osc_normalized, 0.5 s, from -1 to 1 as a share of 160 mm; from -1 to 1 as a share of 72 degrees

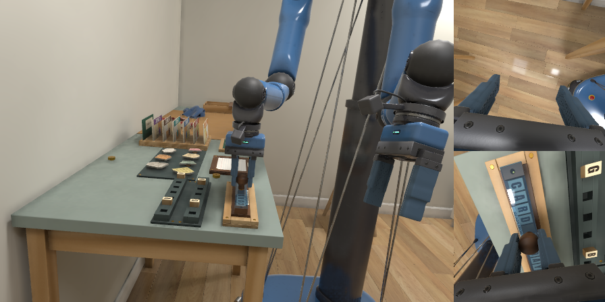R 447 75 67, 0 0 -100, 82 -57 0, 30. L 429 460 161, 31 9 -95, -45 -87 -23, 94. Base. Camera 896 736 348, -50 -83 -25, -86 50 7

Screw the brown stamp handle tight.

[0.001, 0.000, 0.099, 0.026, -0.033, 0.000, -0.27, 0.000, 0.000, 0.000, 0.000, 0.000, 0.000, -1.00, 0.000, 0.000, 0.000]
